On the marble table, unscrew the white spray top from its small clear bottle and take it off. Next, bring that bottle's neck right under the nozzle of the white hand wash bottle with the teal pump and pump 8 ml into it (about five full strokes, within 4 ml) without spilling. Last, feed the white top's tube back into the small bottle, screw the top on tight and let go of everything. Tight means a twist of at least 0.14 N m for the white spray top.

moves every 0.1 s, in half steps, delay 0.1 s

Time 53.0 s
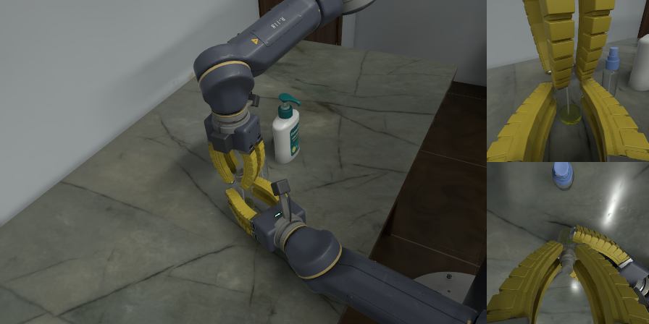C541 R483635397500600500586500449030e545565456 L482645398443507582582500557036e581624296

R500498500500502500505
R500480500 L501508498
R500458500 L501520498
R500464500 L501518498
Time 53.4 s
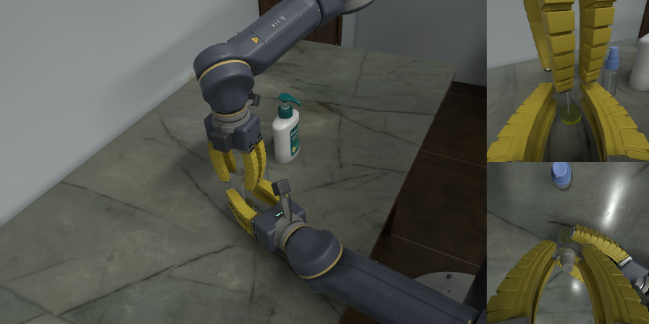C541 R483632397500600500586500448037e544562458 L482646398443507582582501557036e583625297

R500486500
R500498500
L501502498499502502500
hold
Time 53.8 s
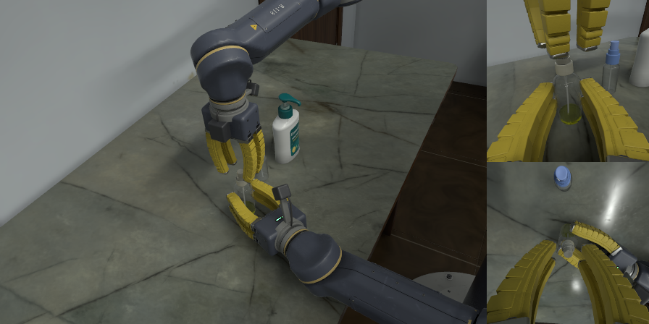C541 R483629397500600500586500448037e543561458 L482648398444507582582500557036e583626298

L500502500
hold
hold
hold
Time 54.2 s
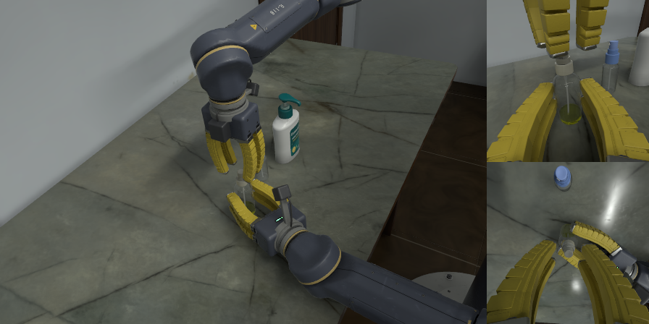C541 R483629397500600500586500448037e543561458 L483648398444507583583501556036e583626298

hold
L500502500500500500526
hold
hold
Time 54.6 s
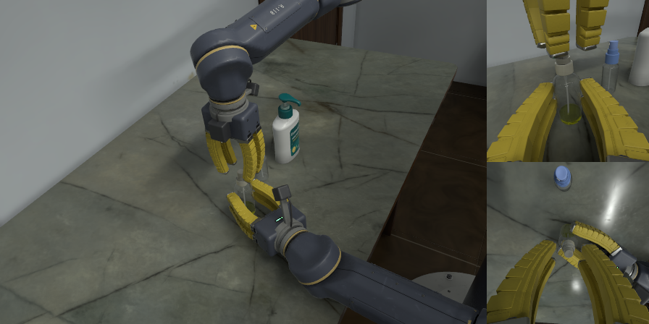C541 R483629397500600500586500448037e543561458 L483648398444506583583501556036e583626298

hold
hold
hold
R500500500500500500508 L500500500500500500503
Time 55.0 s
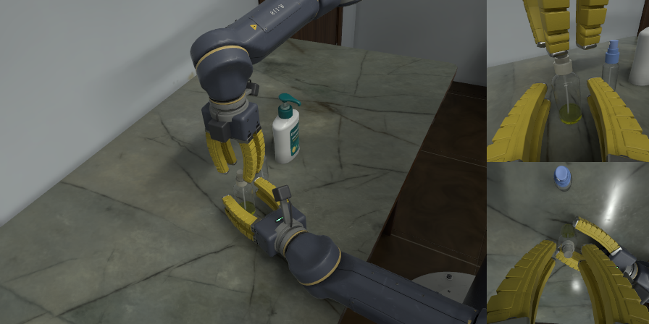C541 R483629397500600500586500448037e543561458 L483648398444507583583501556059e583626298

R505472504 L510498485
R512434509500500500515 L524496464500500500505
R531418520 L539488444
R552428537500500500515 L547476434
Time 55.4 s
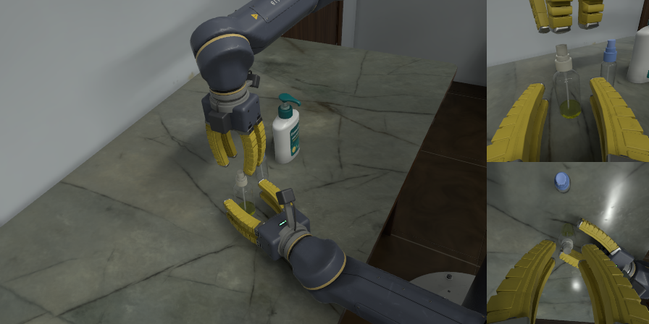C541 R485620399500600500586500448048e542555465 L486647392444507583583501556068e588625291

R562442545 L545460434500500500500
R561450543 L539448444500500500504
R549458534 L529450458
R537470527 L521462472
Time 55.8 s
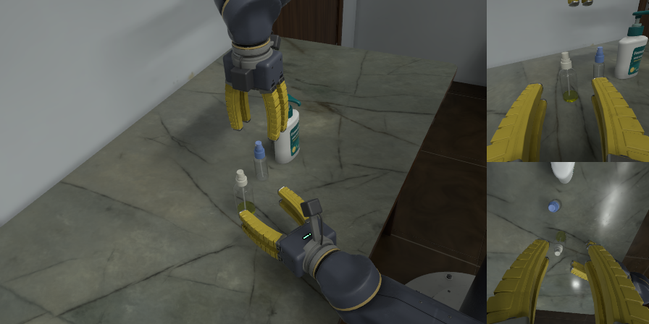C541 R497607407499600500586501448058e544550482 L495638379444507582583501556073e594617275

R520484514 L512476485
R507494505
hold
R499500502501500498500 L500500500
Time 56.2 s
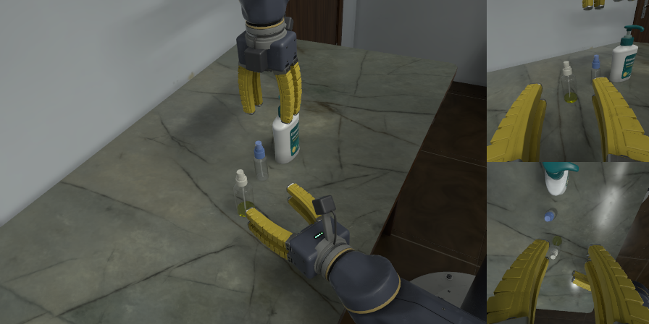C541 R501604410499600500586500448058e545549484 L497634376444507582583501556073e595615272

hold
hold
hold
hold
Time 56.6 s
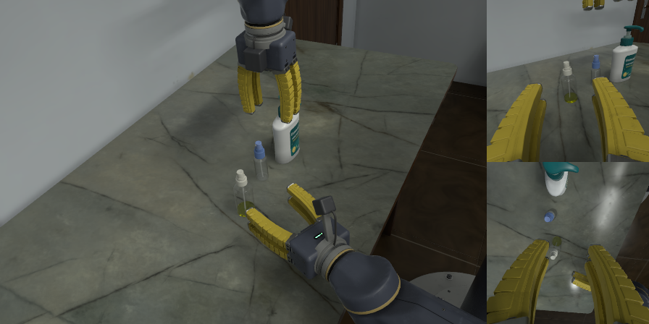C541 R501604410500600500586500448058e545549484 L497634376444507582583501556073e595616272

hold
hold
hold
hold
